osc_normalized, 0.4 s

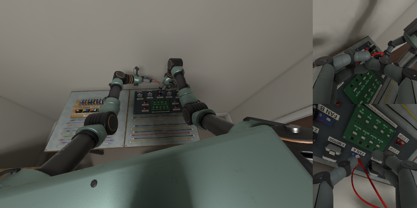R 597 -191 170, -1 20 -98, -40 90 19, 23, tips 0 -21 145, 12 20 147, -12 20 147. L 668 -93 232, 23 -85 -47, -78 -45 44, 0, tips 0 9 129, 12 0 131, -12 0 131. Base. Camera 121 -15 812, 49 -11 -86, -22 -98 0

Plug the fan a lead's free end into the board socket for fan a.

[0.100, 0.049, -0.041, -0.143, 0.015, -0.067, 0.63, 0.000, 0.000, 0.000, 0.000, 0.000, 0.000, 0.000, 0.000, 0.000, 0.000, 0.002, 0.000, 0.000, 0.000, 0.000, 1.00, 0.000, 0.000, 0.000, 0.000, 0.000, 0.000, 0.000, 0.000, 0.000, 0.000, 0.000, 0.000]
